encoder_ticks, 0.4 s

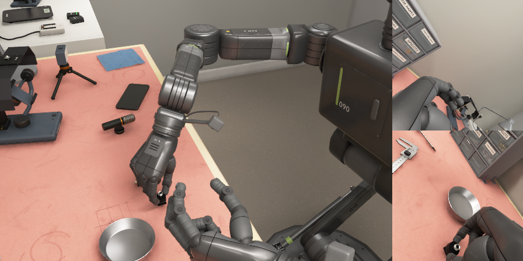R joints 98 26 -87 85 74 -60 29, 601 -25 32, -1 0 -100, 83 56 0, 9, tips 15 29 124, 15 62 125, 7 45 63, -10 43 56, -22 42 51. L joints 60 43 -28 81 132 -45 34, 610 189 242, -11 -98 19, -99 11 -1, 36, tips 15 -21 124, 24 -72 125, 6 -72 126, -10 -40 66, -21 -39 60. Torso joints 210. Camera 771 526 616, -34 -74 -58, -91 42 0
3168,2339,1055,3013,2887,1363,2383,9,15,29,124,15,62,125,7,45,63,-10,43,56,-22,42,51,2735,2542,1727,2966,3549,1532,2430,36,15,-21,124,24,-72,125,6,-72,126,-10,-40,66,-21,-39,60,210

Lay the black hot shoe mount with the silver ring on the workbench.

3165,2340,1051,3019,2877,1367,2390,0,16,44,120,17,48,121,7,44,63,-10,43,56,-21,41,52,2735,2542,1727,2966,3549,1532,2430,36,15,-21,124,24,-72,125,6,-72,126,-10,-40,66,-21,-39,60,210
